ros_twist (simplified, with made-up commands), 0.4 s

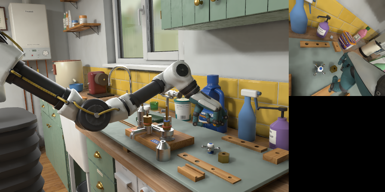R 610 -442 146, 3 2 -100, 61 -80 0, 25, tips 16 19 106, 16 75 108, 6 44 74, -10 40 66, -22 39 59. Base. Camera -80 -934 416, 63 76 -18, 77 -64 -4

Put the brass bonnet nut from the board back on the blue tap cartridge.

twist: {linear: {x: 0.015, y: -0.095, z: -0.051}, angular: {x: -0.04, y: 0.07, z: 0.01}}
gripper: {position: 0.024}
thumb: {thumb_x: 0.000, thumb_y: 0.000, thumb_z: 0.000}
index: {index_x: 0.000, index_y: 0.000, index_z: 0.000}
middle: {middle_x: 0.000, middle_y: 0.000, middle_z: 0.000}
ring: {ring_x: 0.000, ring_y: 0.000, ring_z: 0.000}
little: {little_x: 0.000, little_y: 0.000, little_z: 0.000}
cmd_vel: {linear: {x: 0.000, y: 0.000}, angular: {z: 0.000}}
